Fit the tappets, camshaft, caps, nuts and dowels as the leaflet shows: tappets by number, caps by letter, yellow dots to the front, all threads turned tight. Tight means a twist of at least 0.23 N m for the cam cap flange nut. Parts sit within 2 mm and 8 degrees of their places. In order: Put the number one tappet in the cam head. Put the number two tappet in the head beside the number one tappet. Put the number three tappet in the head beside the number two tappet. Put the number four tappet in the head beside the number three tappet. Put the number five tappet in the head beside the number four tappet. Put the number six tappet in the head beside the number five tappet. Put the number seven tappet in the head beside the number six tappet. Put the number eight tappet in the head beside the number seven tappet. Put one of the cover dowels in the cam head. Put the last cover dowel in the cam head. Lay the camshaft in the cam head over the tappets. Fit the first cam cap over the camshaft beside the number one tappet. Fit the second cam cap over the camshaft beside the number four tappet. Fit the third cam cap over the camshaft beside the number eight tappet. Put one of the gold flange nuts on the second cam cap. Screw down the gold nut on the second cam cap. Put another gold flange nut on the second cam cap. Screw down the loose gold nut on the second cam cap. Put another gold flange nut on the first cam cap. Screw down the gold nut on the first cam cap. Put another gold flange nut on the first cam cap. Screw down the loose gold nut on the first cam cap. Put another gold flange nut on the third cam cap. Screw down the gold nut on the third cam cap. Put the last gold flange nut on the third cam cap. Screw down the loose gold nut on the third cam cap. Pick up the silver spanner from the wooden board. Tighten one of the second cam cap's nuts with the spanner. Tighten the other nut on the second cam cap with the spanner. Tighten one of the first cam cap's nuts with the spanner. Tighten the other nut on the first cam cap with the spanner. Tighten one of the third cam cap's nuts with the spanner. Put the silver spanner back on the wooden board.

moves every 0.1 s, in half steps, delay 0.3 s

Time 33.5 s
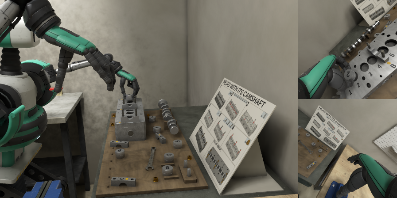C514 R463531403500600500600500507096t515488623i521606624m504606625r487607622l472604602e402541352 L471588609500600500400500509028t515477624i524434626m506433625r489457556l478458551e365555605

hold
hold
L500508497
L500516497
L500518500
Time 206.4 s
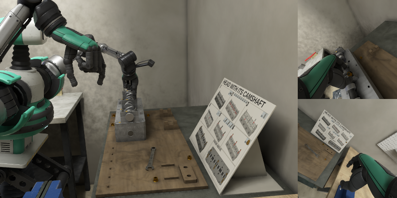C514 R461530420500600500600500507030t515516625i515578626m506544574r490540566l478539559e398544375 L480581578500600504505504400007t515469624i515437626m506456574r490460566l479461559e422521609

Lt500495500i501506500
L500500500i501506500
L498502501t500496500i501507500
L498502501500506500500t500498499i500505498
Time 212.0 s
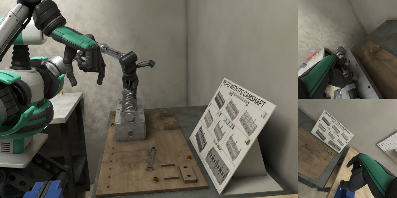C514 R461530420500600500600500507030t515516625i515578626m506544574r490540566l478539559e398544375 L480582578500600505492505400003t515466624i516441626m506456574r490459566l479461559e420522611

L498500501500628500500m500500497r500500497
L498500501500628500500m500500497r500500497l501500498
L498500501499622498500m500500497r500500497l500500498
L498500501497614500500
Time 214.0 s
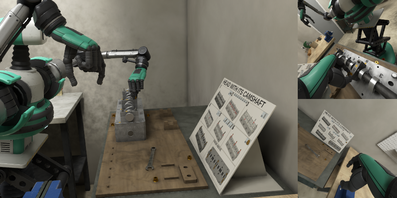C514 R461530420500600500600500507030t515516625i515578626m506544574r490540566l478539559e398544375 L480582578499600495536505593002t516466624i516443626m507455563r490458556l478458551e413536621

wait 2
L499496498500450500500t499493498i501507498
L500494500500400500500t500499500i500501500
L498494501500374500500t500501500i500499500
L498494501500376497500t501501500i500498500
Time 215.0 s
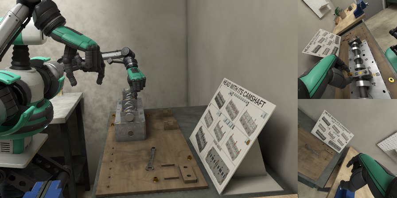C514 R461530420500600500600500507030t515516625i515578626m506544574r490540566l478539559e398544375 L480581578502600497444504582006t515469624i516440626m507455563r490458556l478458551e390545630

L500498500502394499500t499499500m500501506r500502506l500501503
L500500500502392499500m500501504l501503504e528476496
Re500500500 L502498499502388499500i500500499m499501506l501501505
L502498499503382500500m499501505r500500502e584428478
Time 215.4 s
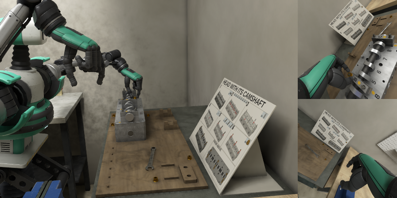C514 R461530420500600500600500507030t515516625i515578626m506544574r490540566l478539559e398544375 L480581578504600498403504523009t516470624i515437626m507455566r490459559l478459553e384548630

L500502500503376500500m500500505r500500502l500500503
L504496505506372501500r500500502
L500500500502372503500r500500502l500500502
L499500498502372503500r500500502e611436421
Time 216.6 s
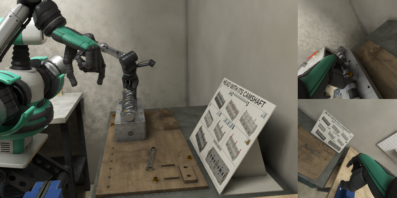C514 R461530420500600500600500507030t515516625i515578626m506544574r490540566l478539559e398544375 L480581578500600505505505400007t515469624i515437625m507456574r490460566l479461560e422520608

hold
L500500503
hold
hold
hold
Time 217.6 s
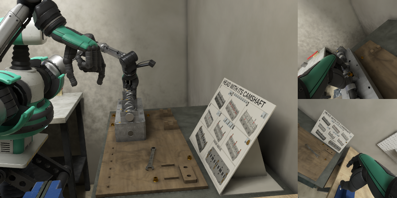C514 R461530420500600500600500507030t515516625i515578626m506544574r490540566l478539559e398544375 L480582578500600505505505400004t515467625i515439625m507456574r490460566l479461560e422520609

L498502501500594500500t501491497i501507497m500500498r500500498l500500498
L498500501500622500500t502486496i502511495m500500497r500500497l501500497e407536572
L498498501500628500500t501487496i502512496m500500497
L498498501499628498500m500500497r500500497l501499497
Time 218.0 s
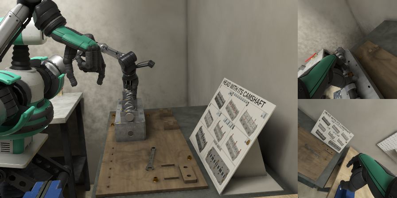C514 R461530420500600500600500507030t515516625i515578626m506544574r490540566l478539559e398544375 L480582578500600505484505401002t515465624i516441625m507456574r490460566l479461560e416522614

L500500503499626498500m500500497r500500497
L500498503499620498500t500488496m500500497l500500498
L501498502499614498500m500500497r500500497l500500498
L501500502499610498500
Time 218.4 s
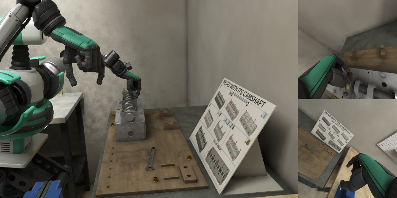C514 R461530420500600500600500507030t515516625i515578626m506544574r490540566l478539559e398544375 L480582578503600502408504460001t516464624i516441625m507456569r491460561l479460555e394537628

L501500502497608500500m500500497r499499497l500499498
L501498502497606500500
L503498500497606500500m500500497l500499498
L503498500497608500500
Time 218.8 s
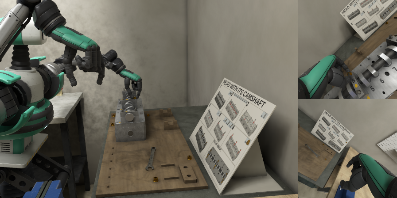C514 R461530420500600500600500507030t515516625i515578626m506544574r490540566l478539559e398544375 L479582578504600499407504536001t516464624i516441625m507456566r490460558l479460553e384548630

L503498500497614502500m500499498r500499499
L502498499497622502500
L503498498497626502500e612458461
L502498496497622502500r500498499
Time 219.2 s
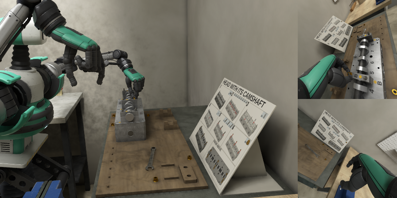C514 R461530420500600500600500507030t515516625i515578626m506544574r490540566l478539559e398544375 L480582578503600497448504585001t516464624i516441625m507456563r490459557l478459552e392542629

L502498496498584501500
L500498497498538501500
hold
hold
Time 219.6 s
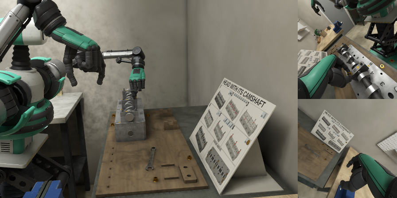C514 R461530420500600500600500507030t515516625i515578626m506544574r490540566l478539559e399544375 L480582578499600496528505596001t516464624i516441625m507455562r490457556l478459551e412537621

L500498497
hold
L500498497500478500500t499493498i501506498
L499496498500430500500t500499500i500501500e436506529
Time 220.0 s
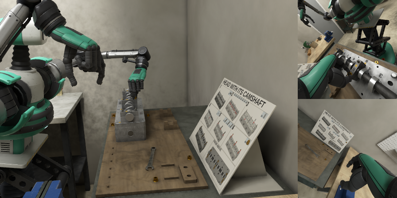C514 R461530420500600500600500507030t515516625i515578626m506544574r490540566l478539559e399544375 L480582578498600495536505593002t516465624i516442625m507455562r490457556l478459551e413536621

L499494498500390500500t500501500i500499500
L497494500500376500500t500501500i499498500
L497498500499376498500t501501500i500498500
L500498500499384498500
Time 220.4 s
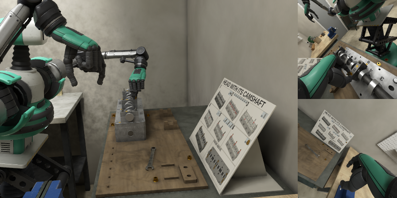C514 R461530420500600500600500507030t515516625i515578626m506544574r490540566l478539559e399544375 L480582578499600496506504600003t515466624i516441625m507455562r490457556l478459551e402538626

L500498500499390498500
L500498500502394499500t500501500i500499500m500501503r500502502l500501502
L499498498502394499500m500500504r500502504
L500498500502392499500i499499500m500500504r500501503l501503503
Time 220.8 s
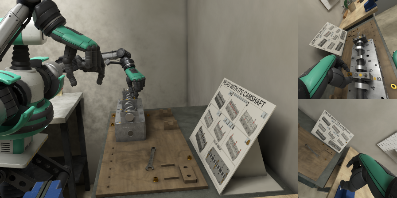C514 R461530420500600500600500507030t515516625i515578626m506544574r490540566l478539559e398544375 L480582578503600496430504572006t516468624i516439625m507455562r490457556l478459551e386547630

L502498499502390499500m499500504r500500502l501502503e535468493
L502500499502386499500t499501500m499501507r500500502l501502503
L503498500503380500500m500502505l500499504e593422473
L501500502503374500500m500501504r500500502l500499503
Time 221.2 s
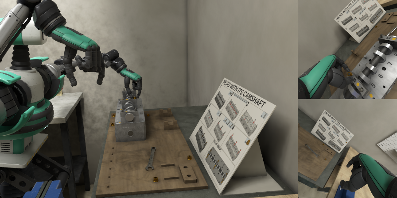C514 R461530420500600500600500507030t515516625i515578626m506544574r490540566l478539559e398544375 L479582578504600499400504497007t516468624i515438625m507455567r490459559l479461555e386546630

L501498502504372499500m500500502r500500502l500499503e621414437
L502500499504372502500r500500502
L502498499502372503500r500500502e606438418
L499498498502390503500m500500501r500500502e578446424
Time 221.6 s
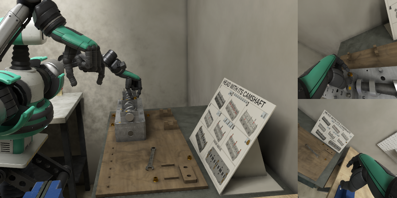C514 R461530420500600500600500507030t515516625i515578626m506544574r490540566l478539559e398544375 L480582578504600502437504423007t515469624i515437625m506457573r490459562l479461558e406531622

L497496500504434502500
Lr500501501
L498498501r500501501
Lr500501501
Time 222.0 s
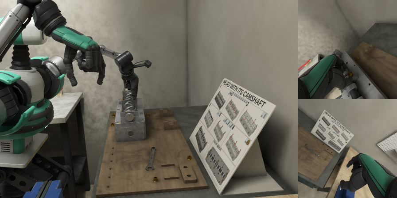C514 R461531420500600500600500507030t515516625i515578626m506544574r490540566l478539559e398544375 L480582578500600505504505400007t515469624i515437625m506457574r490459564l479461560e421521609

Lt500495500i501504500
L502502499i501505500
Lt500495500i500505500
L500502500t500498499i500502499
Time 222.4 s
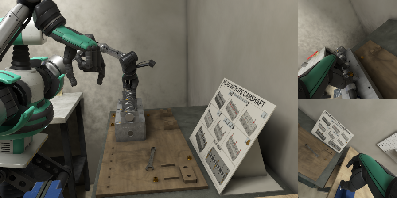C514 R461530420500600500600500507030t515516625i515578626m506544574r490540566l478539559e398544375 L479582578499600505505505400007t515469624i515438625m506457574r490460565l479461560e422521609

L498502501500518500500t501494498i501507498m500500499r500500499l500500499
L498502501500564500500t502489496i502511496m500500497r500500497l500500497
L498500501498604501500t502487496i502513496l501500497e422520563
L498500501498624501500m500500497r500500497
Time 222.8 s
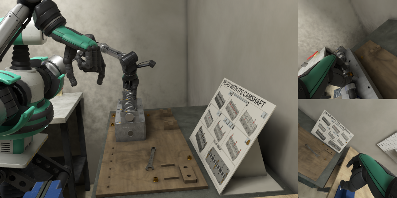C514 R461530420500600500600500507030t515516625i515578626m506544574r490540566l478539559e398544375 L480582578499600505501505400002t515466624i516441625m506457574r490460565l479461559e421521609

L498500501499628498500t500488496m500500497r500500497l501499498
L498500501499628498500m500500497l500500498
L501500502499624498500m500500497r500500497l500500498
L501500502499618498500m500500497l500500498
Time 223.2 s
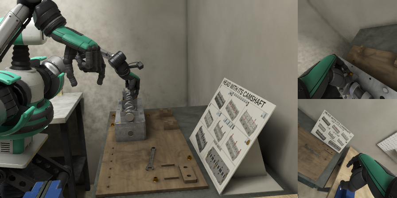C514 R461530420500600500600500507030t515516625i515578626m506544574r490540566l478539559e398544375 L480582578502600504438504422001t516465624i516442625m506456571r490460562l479461556e404529623

L501500502499612498500i502512495m500500497r500499497l500499498
L501500502497610500500
L501500502497608500500m500500497l500499498
L501500502497606500500r499499499
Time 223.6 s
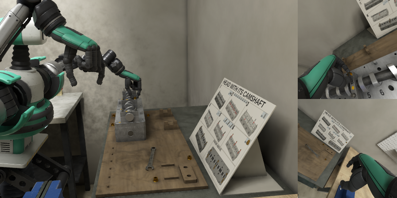C514 R461530420500600500600500507030t515516625i515578626m506544574r490540566l478539559e398544375 L480582578504600500400504505001t516465624i516442625m507456567r491460558l479460553e386546630

L501500502497604500500
L500500500498608501500i502512496m500499499r499499499l500499499
L502500499497616502500
L502500499497624502500
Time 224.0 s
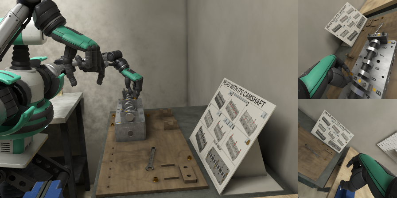C514 R461530420500600500600500507030t515516625i515578626m506544574r490540566l478539559e398544375 L480582578504600498424504565001t516465624i516442625m507456564r490459557l478459551e386546630

L502500499497628502500e614456457
L502498496497614502500
L502498496500570503500
L500500497500526503500
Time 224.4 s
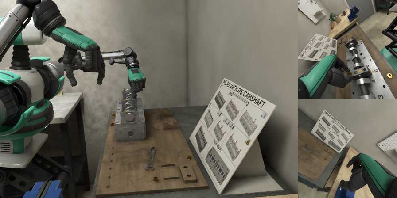C514 R461530420500600500600500507030t515516625i515578626m506544574r490540566l478539559e398544375 L480582578501600496495505600001t516464624i516442625m507455563r490458556l478458551e405538625

L499498498
hold
Lt498488496r500499500
Lt498489497i502511496
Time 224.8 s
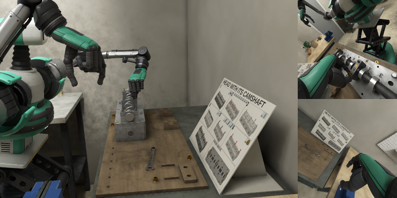C514 R461530420500600500600500507030t515516625i515578626m506544574r490540566l478539559e399544375 L480582578499600495535505593001t516465624i516442625m507455563r490458556l478458551e413536621

L499498498500464500500t499495499i501505499
L500496500500416500500t501500500i500499500r500501500
L498496501500384500500t501500499e393524542
L498498501500374500500t501501500i499498500
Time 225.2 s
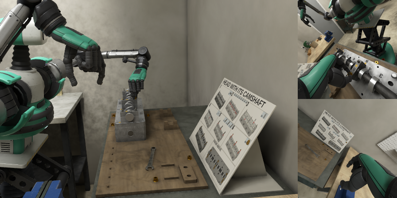C514 R461530420500600500600500507030t515516625i515578626m506544574r490540566l478539559e399544375 L480582578498600495534505594002t516466624i516442625m507455563r490457556l478458551e411537622

L497498500499378498500t501501500i500499500
L499498498499386498500
L500498500500392497500i500499499
L500498500502394499500t500501500m500500502r500500502l500501501
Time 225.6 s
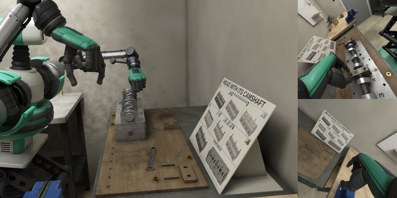C514 R461530420500600500600500507030t515516625i515578626m506544574r490540566l478539559e398544375 L480582578502600496448504585006t516468624i516439626m507455563r490458556l478458551e391543629

L500498500502394499500i499499500m500501503l501502502
L500498500502392499500
L502500499502390499500m500500502r500501503l500500503
L502500499503386500500t499500500i500499500m500500502r500501504l500500503e573434484
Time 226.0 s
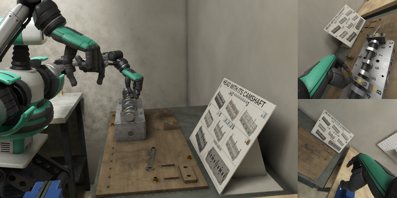C514 R461530420500600500600500507030t515516625i515578626m506544574r490540566l478539559e399544375 L480582578504600498407505537006t516468624i516438625m507455564r490459557l478459551e384548630

L502500499503378500500m500502504r500500504
L501498502503372500500m500502505r500500504l500500502
L500500500502372503500e622426436
L500500500502372503500r500500502l500500502
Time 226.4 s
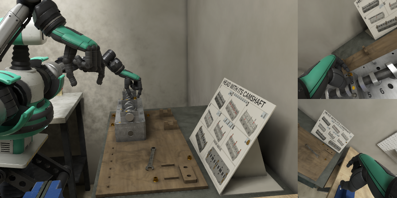C514 R461530420500600500600500507030t515516625i515578626m506544574r490540566l478539559e399544375 L480582578504600501408504461007t516469624i515437625m507456567r490460561l478460555e396537627

L500500500502372503500i500501500m499499502r500500502e600440417
L500500500504402502500t500501500e567448430
L498494501504450502500l501500501
L496498501502486503500m500499502
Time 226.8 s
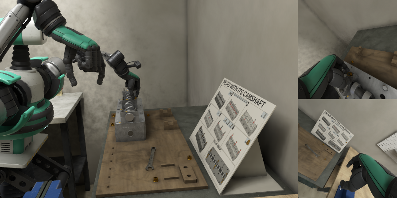C514 R461530420500600500600500507030t515516625i515578626m506544574r490540566l478539559e398544375 L480582578501600503483503402007t515469624i515437625m507458572r490459565l478460557e418525614

hold
Ll500501501
hold
L502500499t500496500i500503500
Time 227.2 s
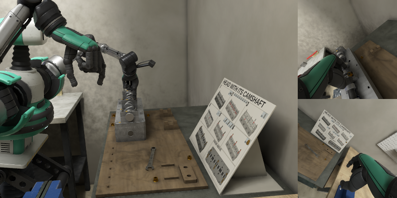C514 R461530420500600500600500507030t515516625i515578626m506544574r490540566l478539559e399544375 L479582578500600505505505400008t515470624i515437625m506457574r490460566l479460558e422521609

Lt500495500i500504500
L500502500t500495500i501505500
Lt500495500i500501500
L498502501500510500500t500496499i500504499
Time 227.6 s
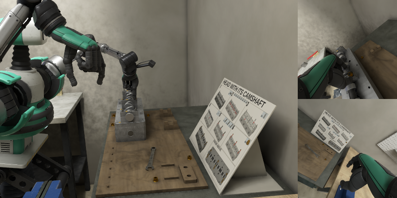C514 R461530420500600500600500507030t515516625i515578626m506544574r490540566l478539559e399544375 L480582578500600505505505400005t515468624i516439625m506457574r490460566l478461559e422521609

L500502503500554500500t501492497i501509497m500500497r500500498l501500498
L500502503498598501500t501488495i502513495r500500497e432518556
L498500501498622501500m500500497r500500497l501499497
L498500501499626498500t501487496m500500497r500500497
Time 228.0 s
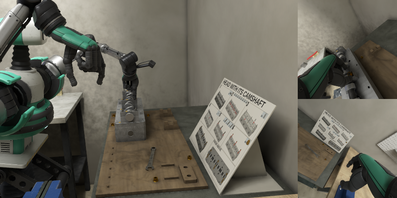C514 R461530420500600500600500507030t515516625i515578626m506544574r490540566l478539559e399544375 L480582578500600505499505400002t515465625i516440626m506456574r490460566l478461559e420522611

L498500501499628498500m500500497r500500497l501500498
L498498501499626498500t500487496m500500497r500500497l500500498
L501498502499620498500i502512496m500500497r500500497l500500498
L501500502499614498500
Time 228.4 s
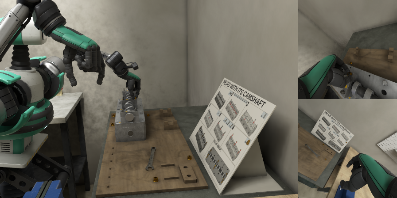C514 R461530420500600500600500507030t515516625i515578626m506544574r490540566l478539559e398544375 L480582578503600503425504434001t516465624i516442625m506456570r490460562l479460556e399533626

L501500502499610498500m500500497r500499497l500499498
L501500502497608500500
L501500502497606500500m500500497l500499498
L501498502497606500500
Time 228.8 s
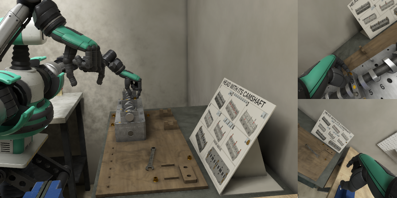C514 R461530420500600500600500507030t515516625i515578626m506544574r490540566l478539559e398544375 L480582578504600500401504511001t516465624i516442625m506456567r490460559l479460553e384547630

L503498500496606501500m500499498r499499499l500499499
L503498500496614501500
L502498499496622501500
L502498499498628501500t499488496r500499499e613456460
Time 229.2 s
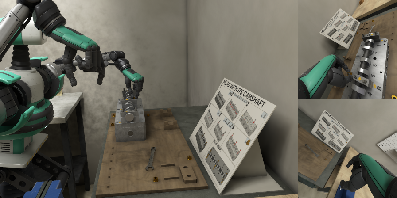C514 R461530420500600500600500507030t515516625i515578626m506544574r490540566l478539559e398544375 L480582578503600498434504575001t516464624i516441625m506456564r490459557l478459551e389545630

L502498496498620501500
L502498496498578501500
L500498497498532504500
L499498498500508503500
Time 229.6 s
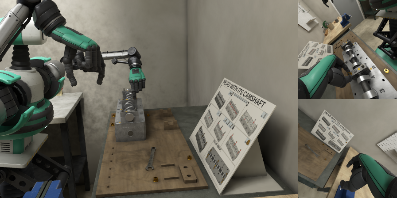C514 R461530420500600500600500507030t515516625i515578626m506544574r490540566l478539559e398543375 L480582578500600496512504599001t516464624i516441625m507455563r490458556l478458551e409537623

L500498497
L500498497
L500498497500490500500t499491497i502509497
L499496498500450500500t500497499i501503499
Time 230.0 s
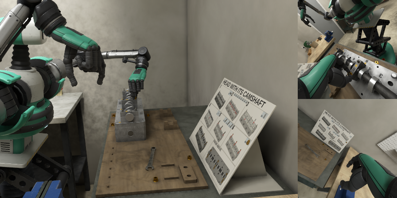C514 R461530420500600500600500507030t515516625i515578626m506544574r490540566l478539559e398543375 L480583578498600495536505593001t516465624i516442625m507455563r490457556l478458551e413537621

L499494498501404502500t500501500i500499500e413514537
L498494501500378500500i499498500
L498496501499374498500t500501500i499498500
L497498500499382498500t501501500
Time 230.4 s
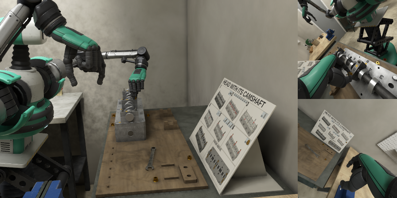C514 R461530420500600500600500507030t515516625i515578626m506544574r490540566l478539559e398543375 L480582578499600495515505599003t516466624i517442625m507455563r490457556l478458551e405538625

L499498498499388498500i500499500
L502498499500392500500
L502500499502394499500t500501500m500502503r500500503l500502504
L500500500502394499500t499501500m500501504r500501503l500501503
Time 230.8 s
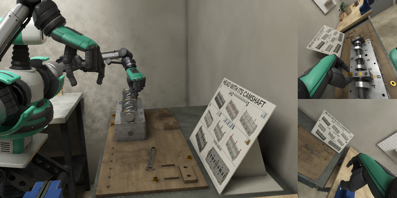C514 R461530420500600500600500507030t515516625i515578626m506544574r490540566l478539559e398543375 L480582578503600496436505577006t516468624i516439625m507455563r490457556l478458551e387546630

L500500500502392499500l500501502
Re500502500 L500498500502388499500m500500502r500500502l500500502e554454491
L500500500503382500500i499499500m500500502r500500502
L501498502503376500500m500502504r500503504l501502503
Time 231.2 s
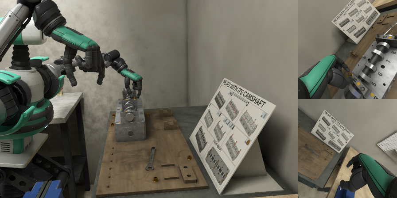C514 R461530420500600500600500507030t515516625i515578626m506544574r490540566l478539559e398543375 L480582578505600498401505513007t516469624i516438625m507456566r490458558l478459554e385547630

L502500499504372502500m500502504r500503504l501501504e622416446
L502500499504372502500m500501504l501501503
L500498500504372502500r500500502e611438421
L500500500502378503500l500500501e591442419
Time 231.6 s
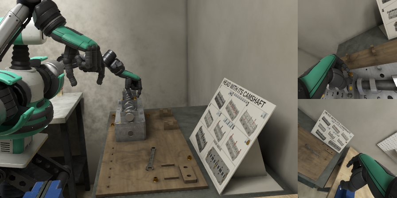C514 R461530420500600500600500507030t515516625i515578626m506544574r490540566l478539559e399544375 L480582578504600501423504437007t516469624i515437626m507458569r490460562l478461556e404533624

L498498501502416503500m500499501r500499501
L497496500502462503500t499500500r500499501
L497500500m500499501r500499501e507492489
Lm499499501
